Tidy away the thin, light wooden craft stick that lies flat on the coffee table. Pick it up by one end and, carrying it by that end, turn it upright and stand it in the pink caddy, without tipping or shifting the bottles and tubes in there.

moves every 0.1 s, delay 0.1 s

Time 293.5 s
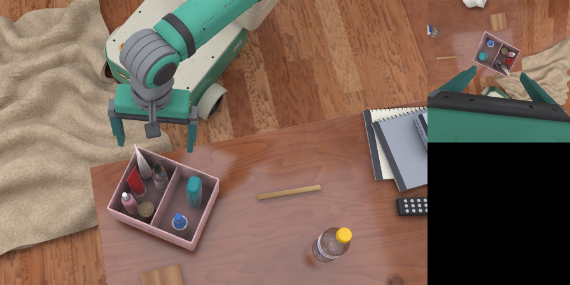C569 R471748341494599487400495507128e540671422

hold
R502502500500498500500e498508503
R507506499499494499495e495521509
R512510498499489498500e494524511
R516514497498485497494e495519510
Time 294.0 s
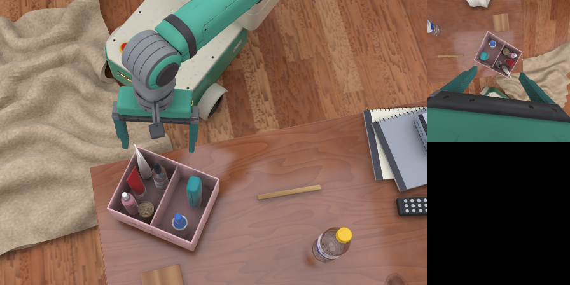C569 R474750340497599485400496499123e538678425

R520517497498483497500
R523518496498482497492
R524518496498481497500
R524519496498481497492
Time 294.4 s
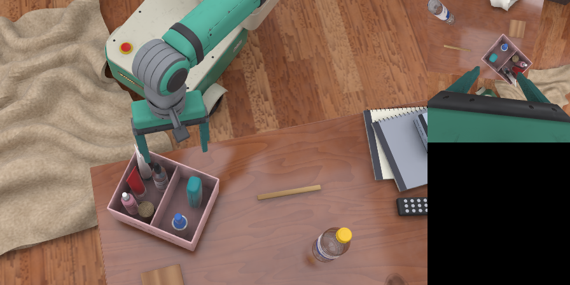C569 R483758339505598483404500472109e537683429

R525520497498481496500
R525520497498481496491
R525521496498481497500
R526521496498482497490
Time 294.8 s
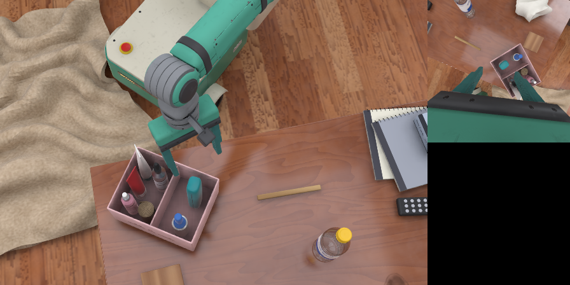C569 R494767337514598483416503446092e534689432

R526522497498482496500e491517505
R527522497498481496491
R526523497497481496500
R526523497497481496491
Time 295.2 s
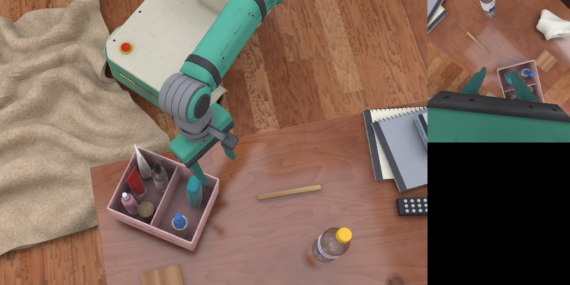C569 R506776336524596486434505425073e530696433

R525525497498482497500
R525526497498482497493
R524527498498481496500
R523527498498481496494
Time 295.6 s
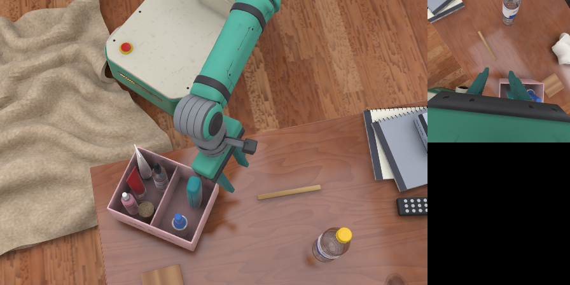C569 R515786335530595490455505411057e527700432

R522529498497482496500
R521530498497482496496
R520532499498481497500
R519534499498481497500
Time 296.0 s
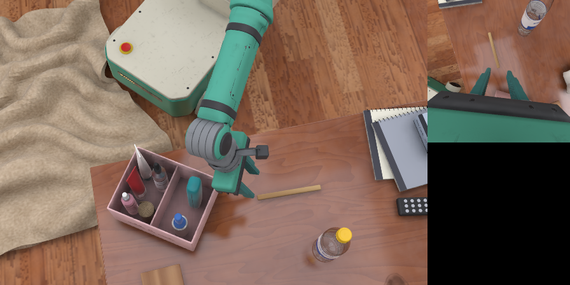C569 R526801334537593498485504401047e518706426

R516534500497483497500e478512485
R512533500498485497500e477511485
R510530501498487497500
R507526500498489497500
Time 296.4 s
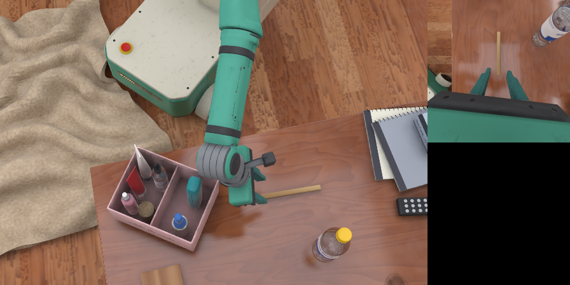C569 R532815335540591505509502400047e509710419

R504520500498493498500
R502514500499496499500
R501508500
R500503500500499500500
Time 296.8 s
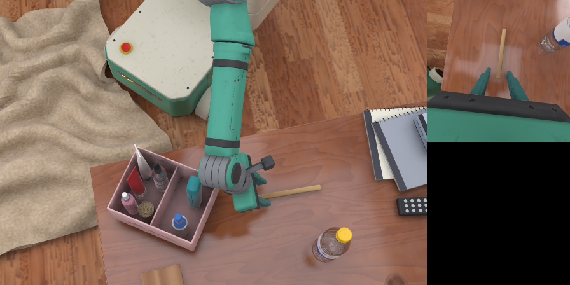C569 R533822335542591507517500401047e504711415

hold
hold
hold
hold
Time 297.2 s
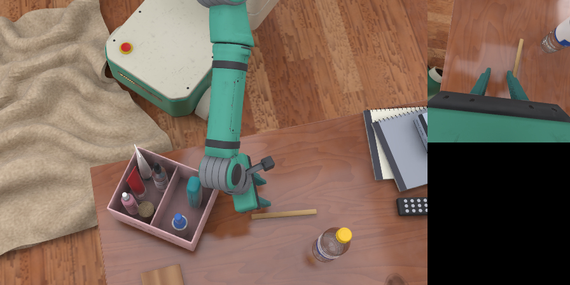C569 R533822335541591508517500402047e504711414

hold
hold
R498499493499501500500
R495498485498502500500
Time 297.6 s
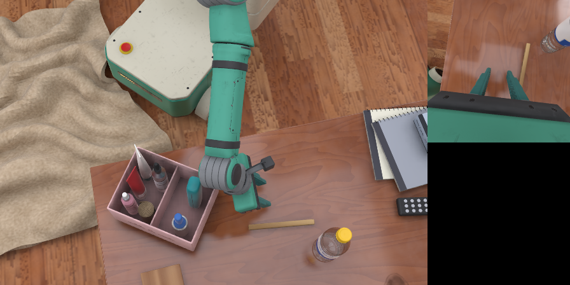C569 R533822334541591507517500401047e504711414

R492496477498502500500
R491494473498502499500
R490494471497503499500
R491496474497503500500
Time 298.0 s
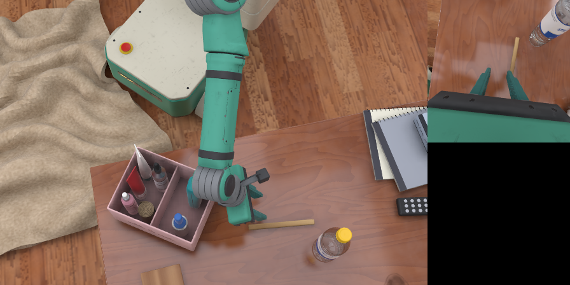C569 R529820323542591502513496401047e500708406

R493499478498503500500
R495502483498503500500
R498505490498502500500
R501506496
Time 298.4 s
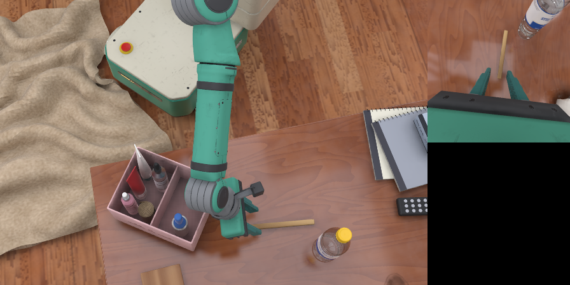C569 R527821316542591498510494401047e495706400

hold
R500501499
hold
R499500500
hold
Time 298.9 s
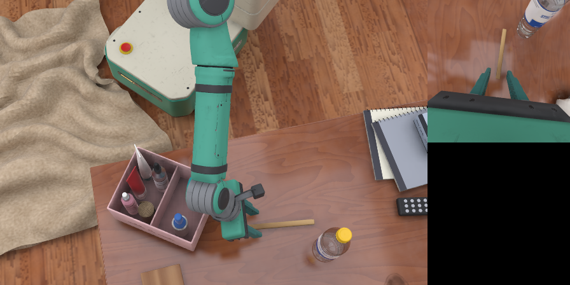C569 R528822315542591498510493401047e494706399

R500505499
R502509498500501499489
R502509498
R502507500500500500485
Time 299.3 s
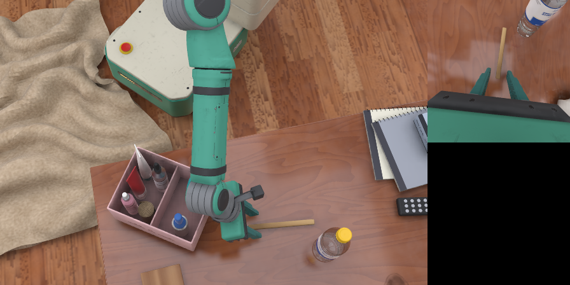C569 R528824315543590498509493401036e490706396

R501505500
R500503500
R500502499
hold
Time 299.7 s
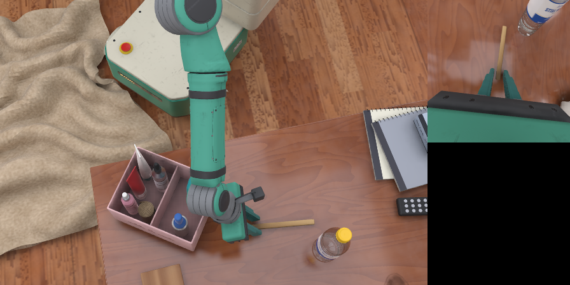C569 R528826315543590498509493401026e487705394

R500500500
hold
R500500500500500500474
R500500500
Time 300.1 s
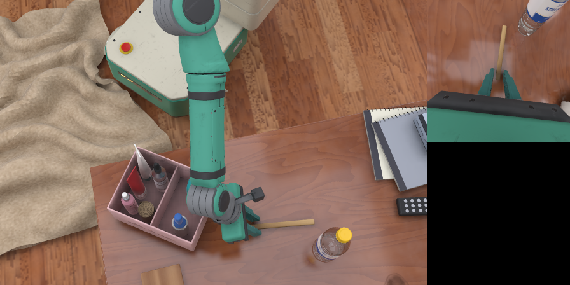C569 R528826315543590498509493401021e487705394

hold
hold
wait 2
R499489500
R498476501499500500500
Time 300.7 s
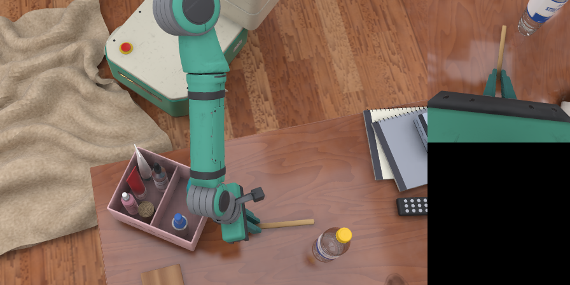C569 R528825314543590498509493401013e490705396

R496466504498499503500e540504533
R492461507497498505500
R489458509494496509500
R486457511492494512500
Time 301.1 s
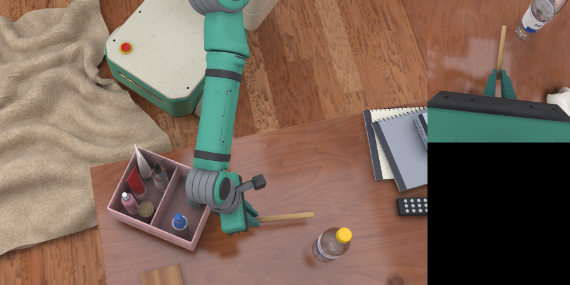C569 R525809317536593493512488402013e507707412

R483458513491493514500
R480461514491493514500e515512544
R479463515491493514500e507515543
R478464516491493514500
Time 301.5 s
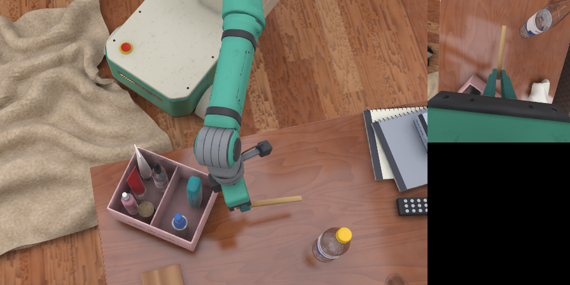C569 R517792323519597482526478406013e514712431

R476466517491493515500
R474468517490493515500
R474470518490494515500
R474472518490494515500e481521538
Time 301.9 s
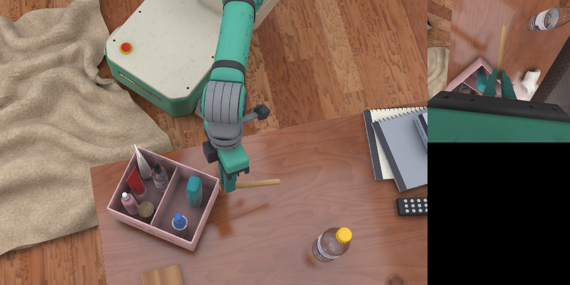C569 R506777330501595469540471413013e512720449

R475474517490493515500e475522535
R475476516490493515500e470522533
R476478516490493515500e466522531
R477480515490494515500e461521528
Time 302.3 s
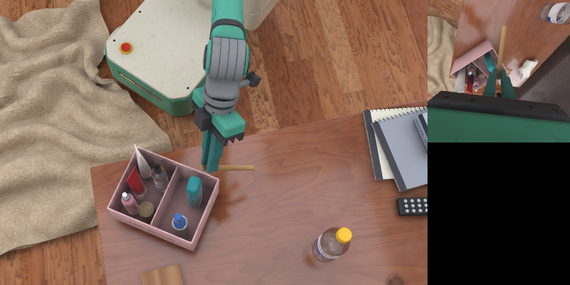C569 R496767338486587454555468423013e499729464

R478483514490494515500
R480485512490494515500e465514526
R483487510490493515500e481505530
R485490510491493515500e487501532
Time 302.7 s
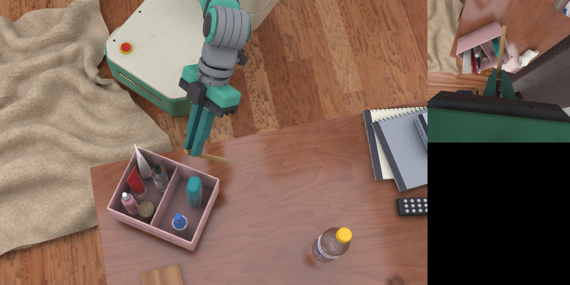C569 R487760343474575439569470434013e485735477

R486492509490494515500
R488493507490494515500
R491496506490494515500
R492498505490494515500
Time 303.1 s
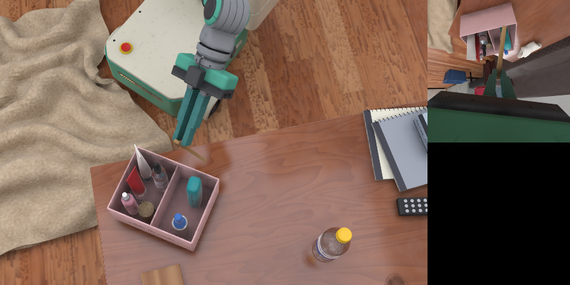C569 R482757346466558426581478445013e479735490

R494499503490494514500
R496500501491494512500
R498501501493495510500
R499501501494496508500
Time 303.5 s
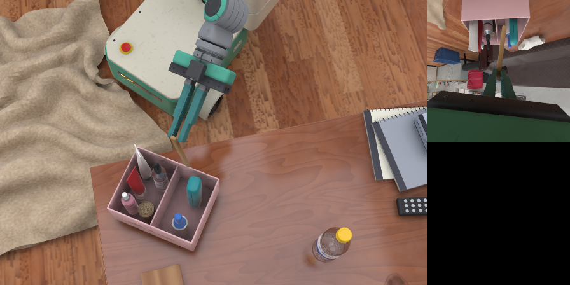C569 R480757347464541416588487455013e475734498

R499501500495498506500
R500500500497499504500
R500500500499499502500
hold
